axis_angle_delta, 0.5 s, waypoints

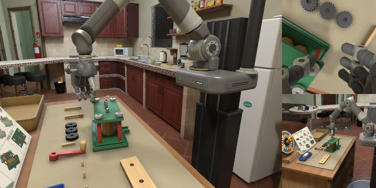R 581 -227 165, 0 1 -100, 28 -96 -1, 48, tips 0 -39 176, 30 32 178, 0 33 178, -30 32 178. Base. Camera 754 645 412, -46 -85 -26, -88 47 0

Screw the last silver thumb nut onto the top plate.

position: -3.5 -2.6 0.0; rotation: -0.79 -0.12 0.61 0.4; gripper: 4.1; thumb: 0.0 0.7 0.0; index: 0.0 0.0 0.0; middle: 0.0 0.0 0.0; ring: 0.0 0.0 0.0
base: 0.0 0.0 -0.1
